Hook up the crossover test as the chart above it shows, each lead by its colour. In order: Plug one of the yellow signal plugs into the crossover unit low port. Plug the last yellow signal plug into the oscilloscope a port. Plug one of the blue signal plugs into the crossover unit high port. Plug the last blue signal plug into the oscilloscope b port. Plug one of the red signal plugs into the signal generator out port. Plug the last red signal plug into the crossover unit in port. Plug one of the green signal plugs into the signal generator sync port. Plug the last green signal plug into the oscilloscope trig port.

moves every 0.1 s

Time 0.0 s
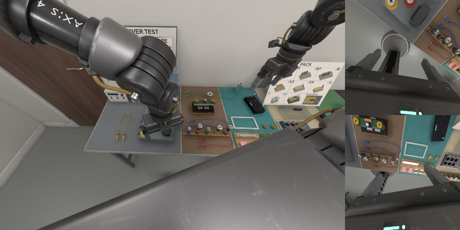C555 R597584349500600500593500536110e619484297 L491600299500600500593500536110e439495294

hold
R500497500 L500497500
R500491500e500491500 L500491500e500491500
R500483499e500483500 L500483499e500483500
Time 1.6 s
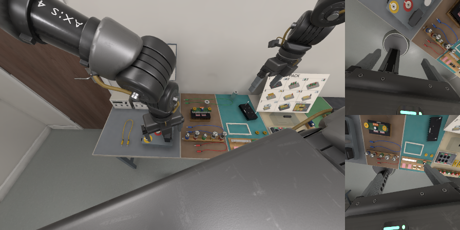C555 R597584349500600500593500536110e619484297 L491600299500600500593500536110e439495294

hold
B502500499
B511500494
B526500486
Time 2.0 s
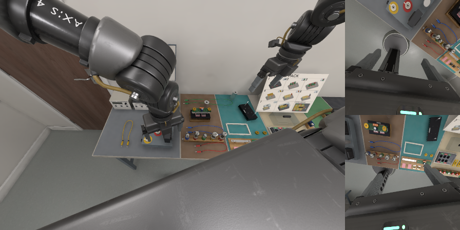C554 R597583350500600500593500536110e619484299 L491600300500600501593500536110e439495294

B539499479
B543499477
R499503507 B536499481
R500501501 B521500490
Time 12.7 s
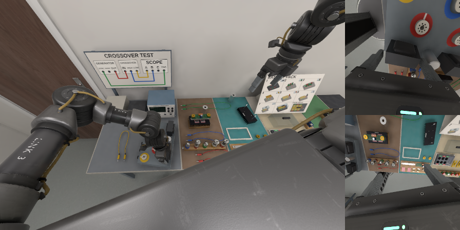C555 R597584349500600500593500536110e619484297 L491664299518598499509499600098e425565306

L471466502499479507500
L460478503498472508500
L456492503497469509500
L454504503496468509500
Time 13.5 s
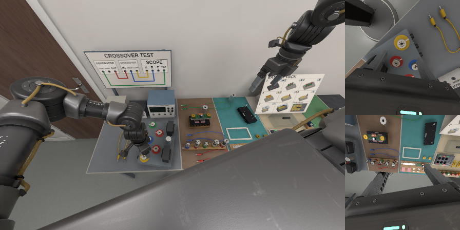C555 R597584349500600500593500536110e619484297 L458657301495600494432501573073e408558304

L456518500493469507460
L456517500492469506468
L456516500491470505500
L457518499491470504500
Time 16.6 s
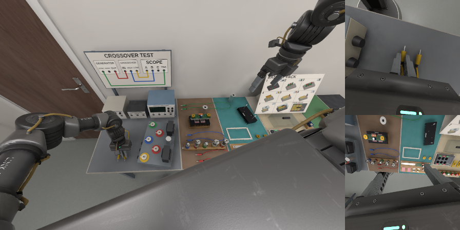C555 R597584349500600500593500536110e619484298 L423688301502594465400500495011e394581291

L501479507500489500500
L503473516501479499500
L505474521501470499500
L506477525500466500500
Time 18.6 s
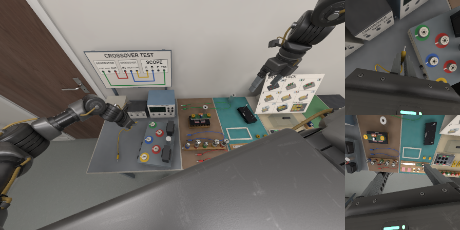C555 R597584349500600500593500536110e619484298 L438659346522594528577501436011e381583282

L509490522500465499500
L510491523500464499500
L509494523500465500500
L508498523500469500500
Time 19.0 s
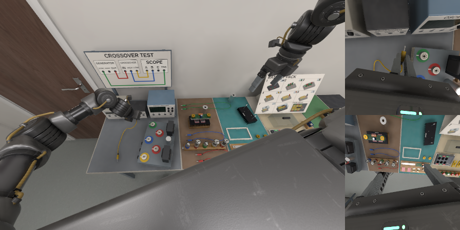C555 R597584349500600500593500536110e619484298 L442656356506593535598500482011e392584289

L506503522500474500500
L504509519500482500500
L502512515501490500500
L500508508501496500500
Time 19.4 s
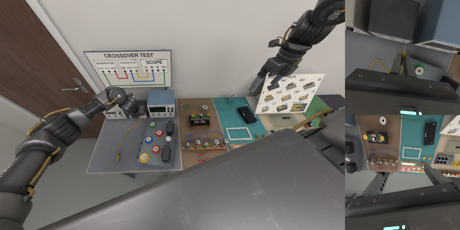C555 R597584349500600500593500536110e619484297 L443659363498593536600500504011e402585293

L500503502
hold
hold
hold
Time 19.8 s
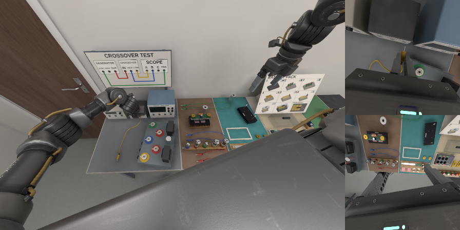C555 R597584349500600500593500536110e619484298 L443660363498593536600500505011e403586294

hold
hold
L500500500
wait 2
L501509501498499500500
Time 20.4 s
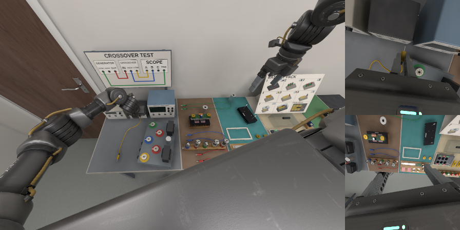C555 R597584349500600500593500536110e619484297 L443660363498593536600500504011e403586294

L501518503496498500500
L501526504494499500500
L500528505494500499500
L499527505496500500500
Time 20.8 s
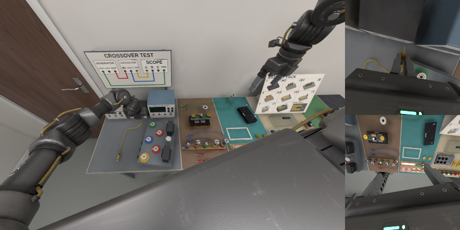C555 R597584349500600500593500536110e619484297 L444669365499596529600500506011e411588296

L499524504
L500518503500500500500
L500511503
L499505503501500500500
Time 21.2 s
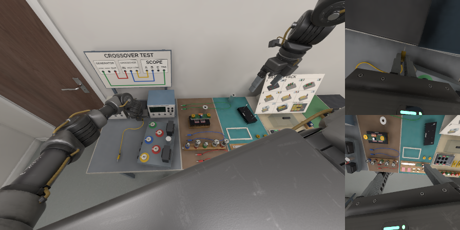C555 R597584349500600500593500536110e619484297 L443677367499596527600500506011e416590296

L500502503502500500500
L500501503504500500500
L499501504505500500500
L499501505505500500500e494501498
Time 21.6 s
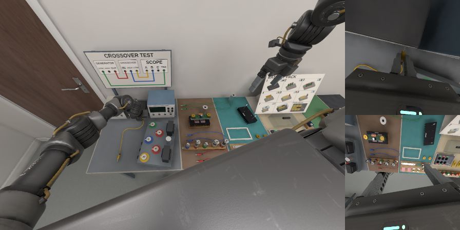C555 R597584349500600500593500536110e619484297 L443678368498595532600500506011e415591295

L500500506504500500500
L500499505503500500500
hold
L500499503
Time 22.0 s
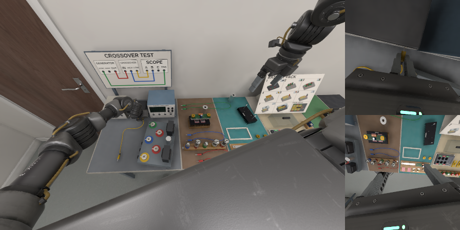C555 R597584349500600500593500536110e619484298 L443678369498594535600500506011e414591295

hold
L500499503
L500499506
L500499510
L500499514
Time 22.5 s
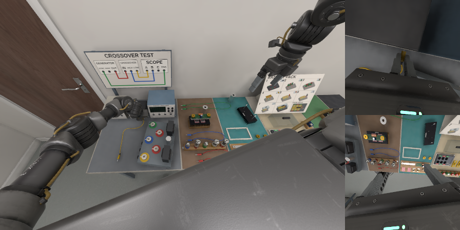C554 R597584349500600500593500536110e619484298 L443678371498594535600500506011e416591296

L500499516
L500500516504499500500
L500500514506499500500
hold
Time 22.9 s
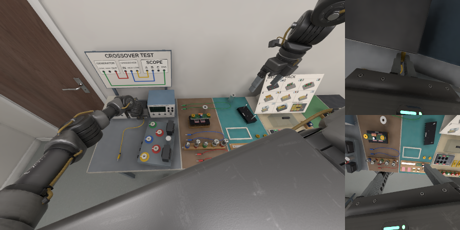C554 R597583350500600500593500536110e619484299 L443679373498594535600500505011e418591298

L500500514505499500500
hold
hold
L500499509502499500500
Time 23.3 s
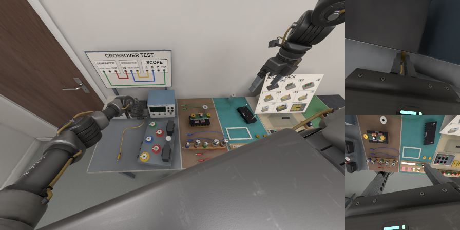C554 R597583350500600500593500536110e619484299 L443679373498593536600500506011e418591298

L500499505500500499500
L500499501500500499500
L501499499
L501499499
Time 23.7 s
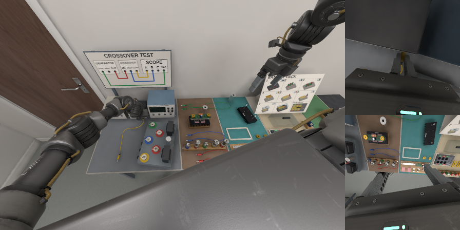C555 R597584349500600500593500536110e619484297 L443678371498594535600500506011e416591295

R499499499 L501499498
hold
L500499498
L500499498500500500516
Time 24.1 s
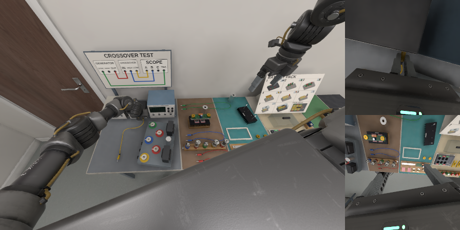C555 R597584349500600500593500536110e619484297 L443678371498593536600500506011e415591295

hold
hold
L500499499
L500498499
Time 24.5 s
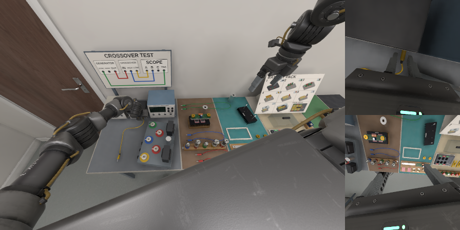C555 R597584349500600500593500536110e619484298 L443678371498593536600500506027e415591295

R501500500 L500492493499505500500
L498485484499512500500
R500500499 L494482473498523500500
L490484466498532501503e453487487
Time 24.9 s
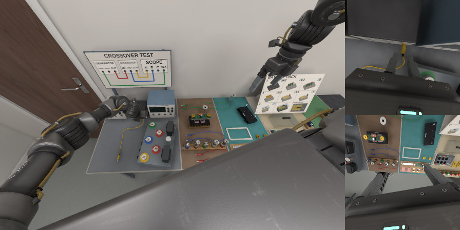C555 R597584349500600500593500536110e619484297 L442673365504594535599500489027e404590292

L487488463498536501500e455485486
L488493464498537500500
L488495466499538500500
L488497467499539500500
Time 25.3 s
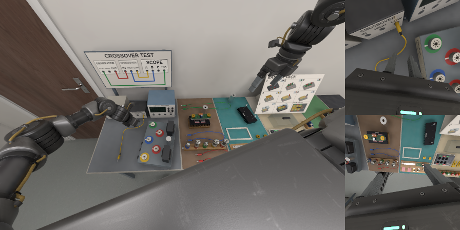C555 R597584349500600500593500536110e620484298 L439670352517594528584500446030e388585286

L487498468500539499500
L487499468500538498500
L486500469501537498500e482487492
L485500470501538497500
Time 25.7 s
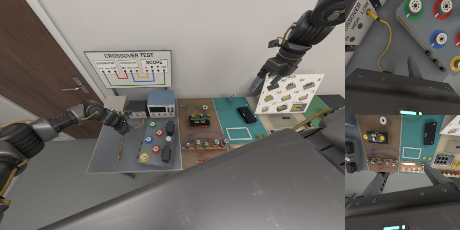C555 R597584349500600500593500536110e619484298 L433669337532594514538501407030e379580281

L485500471500538497500
L485501472499538497500
L486502472499538496500
L486501472499538496500
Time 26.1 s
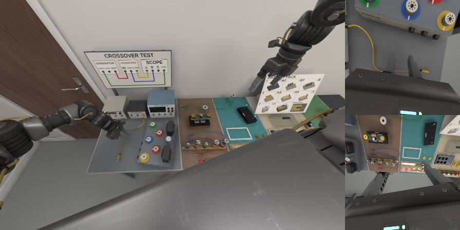C555 R597584349500600500593500536110e619484298 L426669325539592494484500401030e376575281

L486501472499538497500
L485501473499538498500
L486502473498538498500
L486502473498538498500e516486517
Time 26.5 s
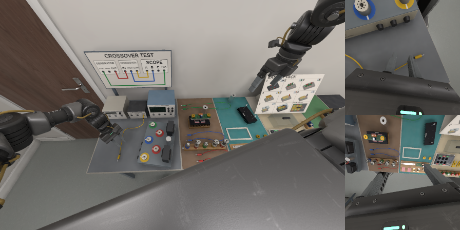C555 R597584349500600500593500536110e620484298 L421670314533590472435500424030e380571286

L486504473498538499500
L486507474498537499500
L488511477498533499500
L490515481499528500500e513510505
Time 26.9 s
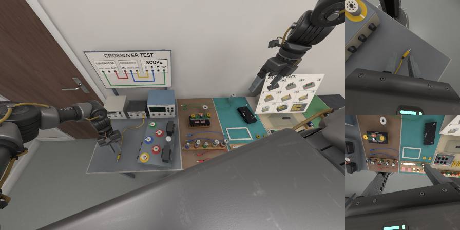C555 R597584349500600500593500536110e619484297 L415673303516589457406500466030e386567292

L493518486500520500500
L496519491499511500500
L498512497500505500500
hold
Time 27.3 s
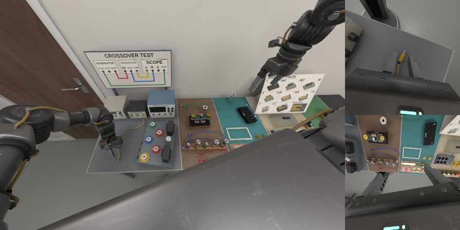C555 R597584349500600500593500536110e619484297 L413680299507588454401500485030e391573293

hold
L500500500
L500502500
L500509501e504511499
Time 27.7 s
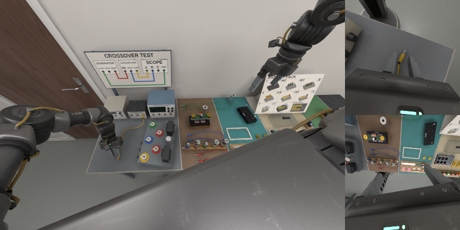C555 R597584349500600500593500536110e619484298 L413680299507589454401500486030e390573293

L500516501500499500500e506519497
L500518500
L500516500
L500512500
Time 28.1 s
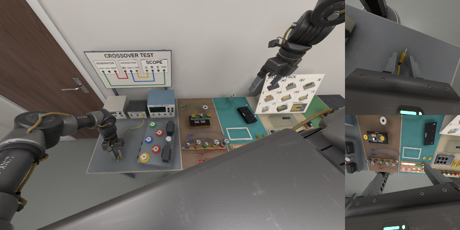C555 R597584349500600500593500536110e619484297 L413687299507589454401500485030e393579292

L500508500500500500471
hold
hold
hold
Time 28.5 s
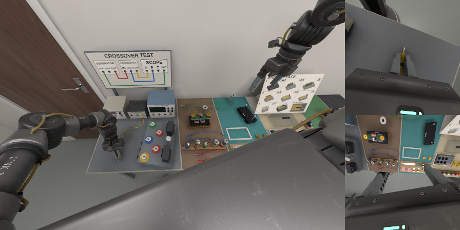C555 R597584349500600500593500536110e619484298 L413688300507589454401500485011e394581292

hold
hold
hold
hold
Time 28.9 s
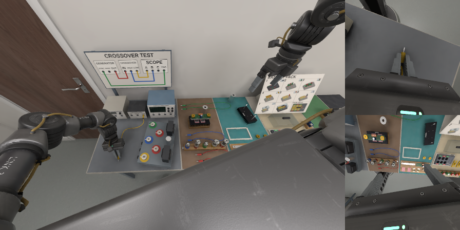C555 R597584349500600500593500536110e619484298 L413688300507589454401500485010e394581292

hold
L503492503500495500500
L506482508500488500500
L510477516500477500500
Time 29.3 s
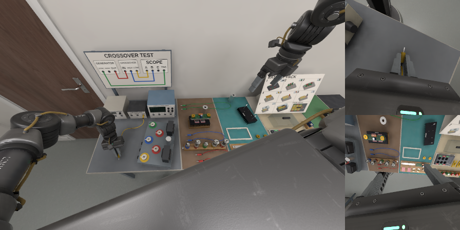C555 R597584349500600500593500536110e619484297 L415683302512589455404500473011e392579291

L514480521500468499500
L517484524500463499500
L518488525500462499500
L519490525500462499500
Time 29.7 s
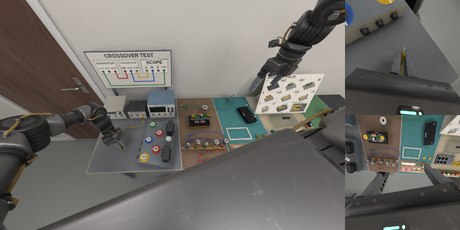C555 R597584349500600500593500536110e619484298 L422677312533588468430500429011e386578287

L519490525500463499500
L521489525500462499500
L522489524500462499500
L523488525500463500500
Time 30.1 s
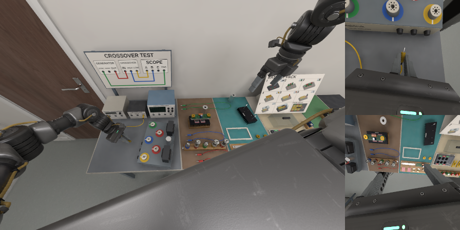C555 R597584349500600500593500536110e619484297 L430673322546588490477501403011e379582280

L524488526500463500500
L524488526500462500500
L524489525500462500500
L523488526499463500500e504510497
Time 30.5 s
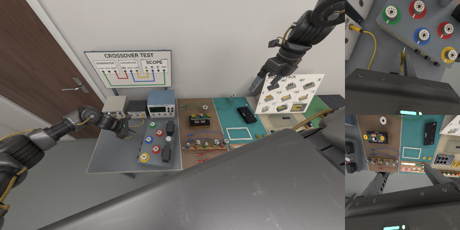C555 R597584349500600500593500536110e619484298 L440668333544588514530500405011e377588274

L524488526499463500500e510509504
L524488527499462500500e516509508
L524488527500462500500
L523488527500462500500
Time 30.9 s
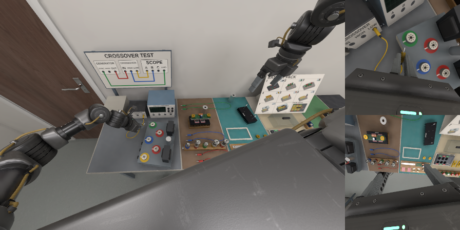C555 R597584349500600500593500536110e619484298 L450663345531589534575499434011e383592277

L523490527500463500500
L523491528500463500500
L522493528500464501500
L520497528501467501500
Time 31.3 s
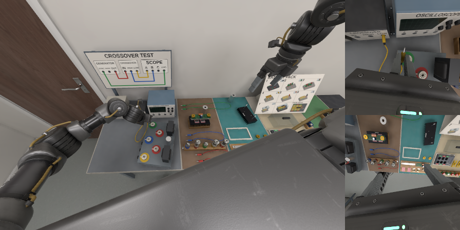C555 R597584349500600500593500536110e619484298 L459659357510589545598499480011e399595286

L517502526501472501500
L511509521501481500500e533500513
L505512516500489500500
L500509509
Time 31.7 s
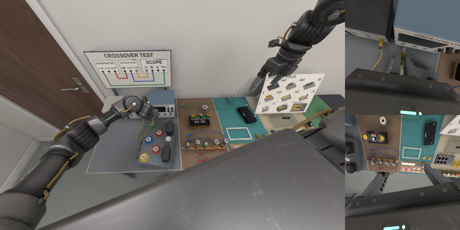C555 R597584349500600500593500536110e619484297 L463663365498589546600500505011e413595292

L499503503500499500500
hold
hold
hold
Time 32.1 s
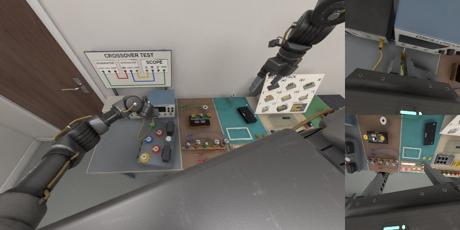C555 R597584349500600500593500536110e619484298 L463663365498588547600500505011e415595293

hold
L501500500e501506496
Le503515491
Le505522486
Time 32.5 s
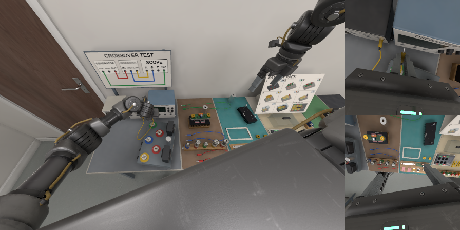C555 R597584349500600500593500536110e619484297 L463663365498589546600500505011e415598291

Le507525484
Le508524484
Le509523484
Le510522483
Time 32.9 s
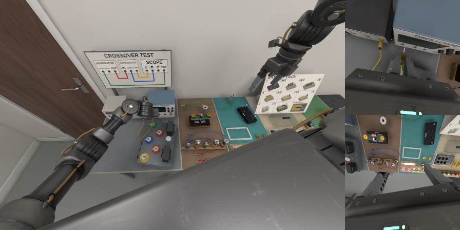C555 R597584349500600500593500536110e619484297 L463663365498589546600500505011e419608285

Le511521483
L499499500498500500500e515513491
L499498501492500500500
L499498502487499500500
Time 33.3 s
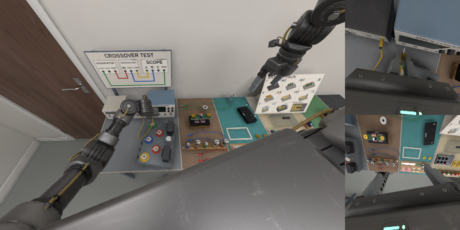C555 R597584349500600500593500536110e619484298 L462663366498591542600500505011e426613282

L500498502485499500500
L500497501485500500500
L500497501485500499500
L501505501487500499500
